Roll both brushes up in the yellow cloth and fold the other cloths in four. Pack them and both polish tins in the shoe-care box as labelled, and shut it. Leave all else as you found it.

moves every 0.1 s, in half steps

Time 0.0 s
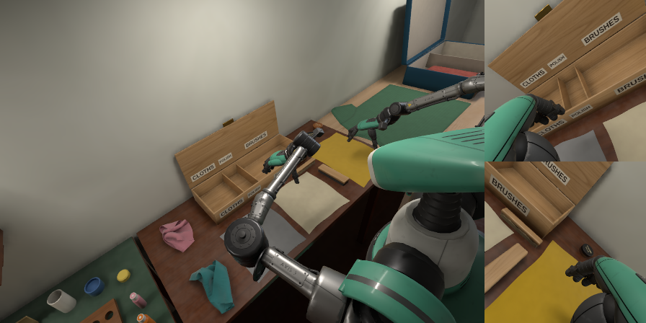C541 R608686468501600500429501570096t515488623i521606624m504606625r487607622l472604602e662588395 L513665414500600500571500430096t515512623i521394624m504394625r487393622l472396602e482633328

hold
R496502499500494500500t500501500i500499500m500499500r500499500l500499500
R488506497500484500500
R481508496500476500500t500503501i500498501m500499500r500498500l500499501
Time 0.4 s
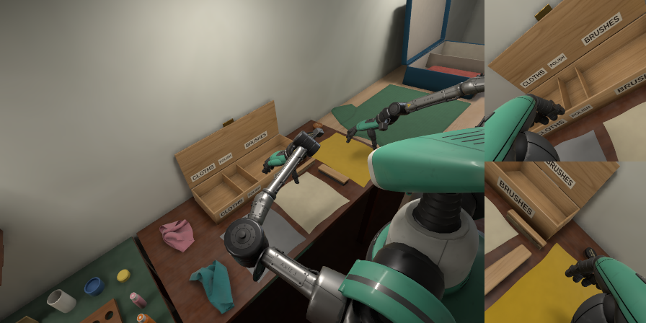C541 R607687468501600500424501565096t515489623i521604624m504606625r487606622l472603602e663589396 L513665414500600500571500430096t515512623i521394624m504394625r487393622l472396602e482633328

R479510495500472500500i500498501m500497500r500497500l500499501
R477510495500470500500
R475510492500470500500t500502501i500498501m500499500r500499500l500501500
R473510492502468500500t500502501i500499500r500498500l500498501
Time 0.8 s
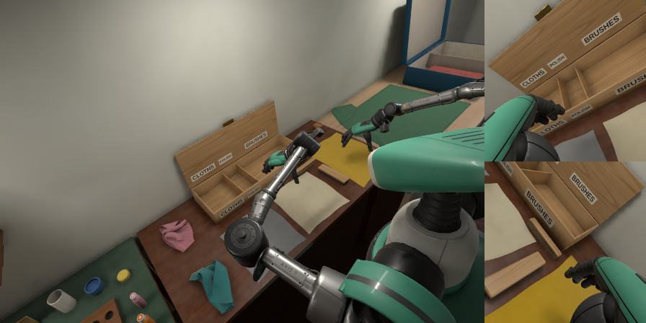C541 R602689466501600500412501548096t515491624i521602625m504603625r488603622l472603603e667597399 L513665414500600500571500430096t515512623i521394624m504394625r487393622l472396602e482633328

R473510494502466500500t500507502i500498501m500499501r500497500l500497502
R473510494500466500500t500502500i500499500m500497500r500498500l500498501
R473510494500466500500t500505501i500497501m500498500r500497500l500499501
R471510493500464500500t500512502i500493502m500496500
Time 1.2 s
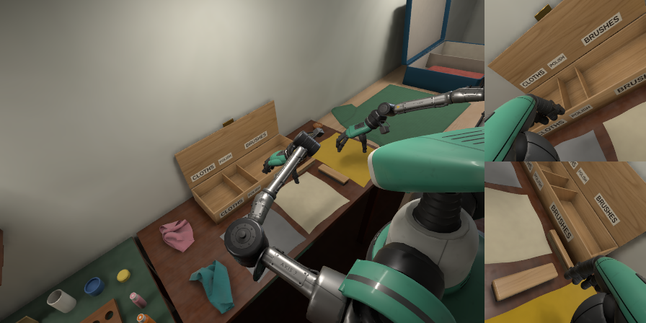C541 R596691465501600500403501525089t515497625i521600626m504601626r488600622l472600605e669605404 L513665414500600500571500430096t515512623i521394624m504394625r487393622l472396602e482633328

R471512493500464500500t500501500i500497500m500497500r500497500l500498501
R471512491500464500500t500499499i500499499m500496500r500498500e502552529
R471512491500464502500i500503498m500496500r500498500l500499500e500554529
R471510493500464502500t500499499i500505498m500496500r500497500
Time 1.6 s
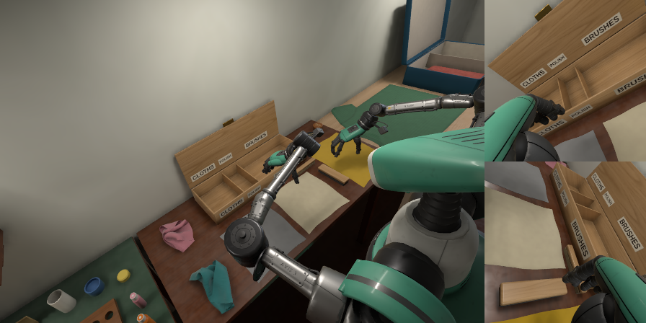C541 R590694463500600500400500499082t515498625i521594627m504596626r488597622l473595607e669615410 L513665414500600500571500430096t515512623i521394624m504394625r487393622l472396602e482633328

R473512494500466500500t500501499i500505498l500499500
R473512494500466500500t500502499i500501498m500497499r500497500
R473514492500466500500t500507501i500504499m500498500
R475514494500468500500t500502500i500506498m500498500r500498500l499502500
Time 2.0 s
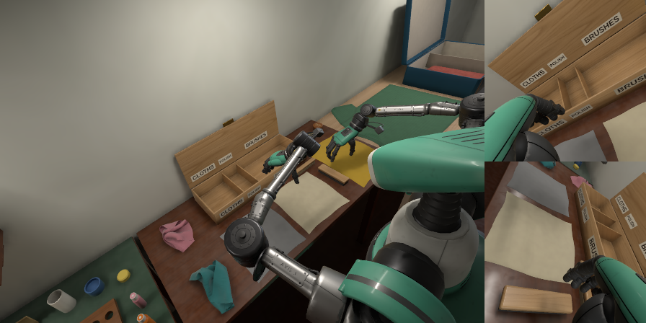C541 R584696462500600500403500475077t515502625i521597626m504593625r488594622l473592608e667626416 L513665414500600500571500430096t515512623i521394624m504394625r487393622l472396602e482633328

R477514495500470500500t500501500i500500499m500498500r500498500l499501500
R479512495500472500500t500500499i500493499m500498500r500498500
R479512495500474500500t500504500i500499500r500498500
R481512496500476500500t500514500i500496501m500495500r500498500l500499500
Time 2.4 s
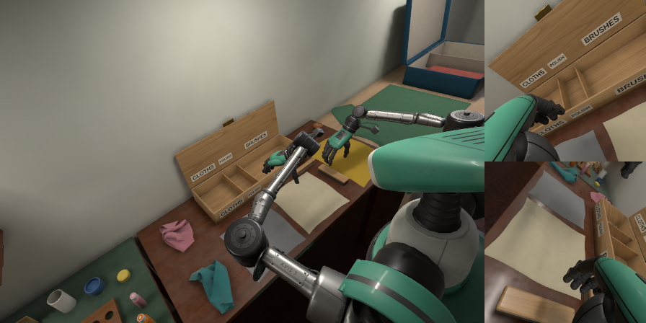C541 R580699461500600500410500456073t515505624i521595626m504591625r488592622l472593608e663642420 L513665414500600500571500430096t515512623i521394624m504394625r487393622l472396602e482633328

R482514496500478500500t500501500i500497500m500498500
R487514495500480500500t500497500i500498499l500499500
R489516495500482500500i500500499m500501500
R492516498500486500500t500499500
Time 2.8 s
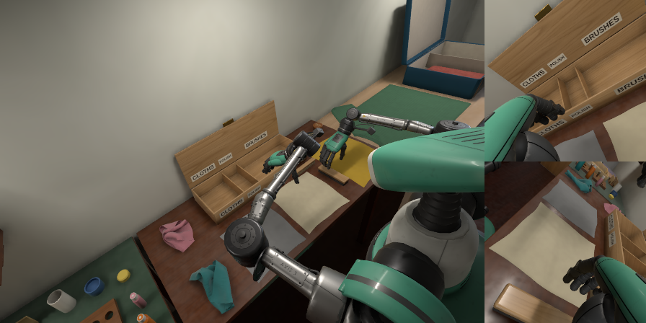C541 R577703460500600500417500444071t515505625i521593625m504589625r488591622l472592608e658651422 L513665414500600500571500430096t515512623i521394624m504394625r487393622l472396602e482633328

R494516499500488500500t500499500i500497500
R496516499502492500500
R498518500502494498500
R500522498500496498500
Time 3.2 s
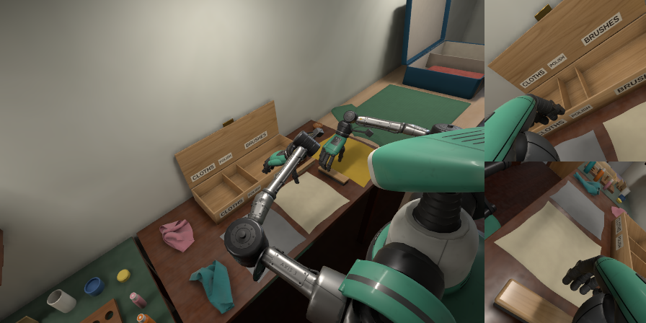C541 R577706460500600500420500440070t515504625i521590625m504589625r488591622l472592608e656655423 L513665414500600500571500430096t515512623i521394624m504394625r487393622l472396602e482633328

R500522498500496500500
R500522500
R500518500500498500500
R500512500
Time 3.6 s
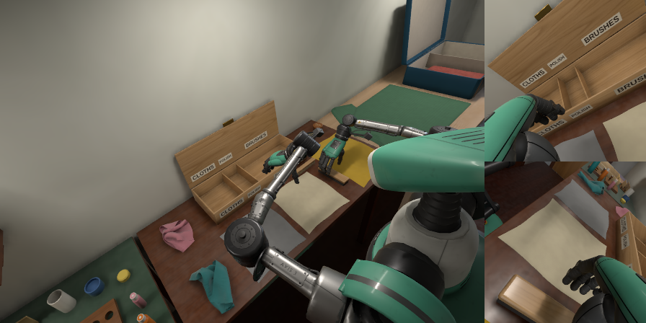C541 R577711460500600500421500438070t515504625i521590625m504589625r488591622l472592608e655657423 L513665414500600500571500430096t515512623i521394624m504394625r487393622l472396602e482633328

hold
hold
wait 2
R500506500r500498500l500499501
R500514500t500504500i500497500m500499500r500497500l500497501
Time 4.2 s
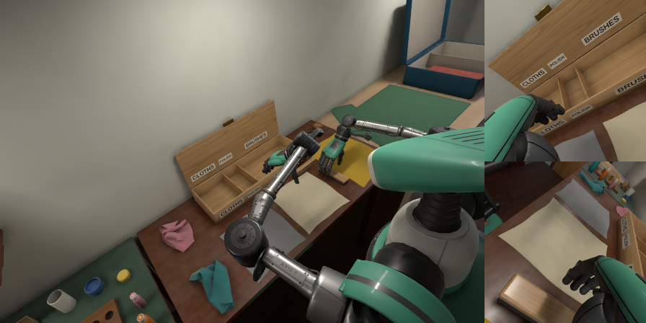C541 R577712460500600500421500438070t515504625i521590625m504589625r488590622l472592608e654657423 L513665414500600500571500430096t515512623i521394624m504394625r487393622l472396602e482633328

R500522500t500501500m500498500r500498500
R502526500t500502500i500499500m500499500r500496500l500496501
R502530500t500506500i500496500m500497500l500498500
R500528500t500504500i500495500m500495500r500495500l500496500
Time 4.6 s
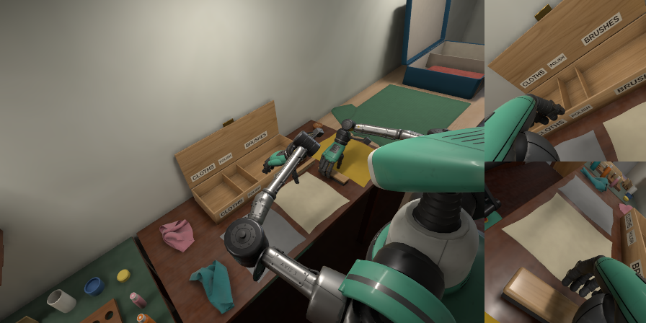C541 R577716460500600500421500438065t515507625i521587625m504588625r488586622l472587609e654659423 L513665414500600500571500430096t515512623i521394624m504394625r487393622l472396602e482633328

R500522500t500504500
R500514500t500502500m500499500l500499500
R500508500t500508499i500496500m500498500
Rt500501500i500499500m500499500
